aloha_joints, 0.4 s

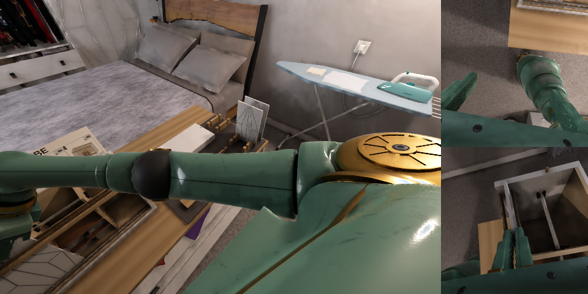R joints 69 -23 -57 31 97 -78 -35, 491 237 1050, -8 64 -77, 99 13 0, 5. L joints 91 84 -84 142 130 -113 95, 280 320 1132, 0 0 -100, 0 -100 0, 110. Torso joints 445. Base. Head -43 46. Camera 94 -54 1483, 51 -47 -72, -68 -73 0
[1.589, 1.461, -1.470, 2.472, 2.268, -1.972, 1.657, 1.00, 1.206, -0.407, -0.994, 0.547, 1.696, -1.357, -0.604, 0.05, 0.445, 0.000, 0.000, 0.000, -0.749, 0.806]

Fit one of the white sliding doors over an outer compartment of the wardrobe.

[1.593, 1.462, -1.467, 2.473, 2.275, -1.976, 1.660, 1.00, 1.264, -0.415, -1.183, 0.458, 1.909, -1.273, -0.693, 0.00, 0.443, 0.000, 0.000, 0.000, -0.747, 0.807]
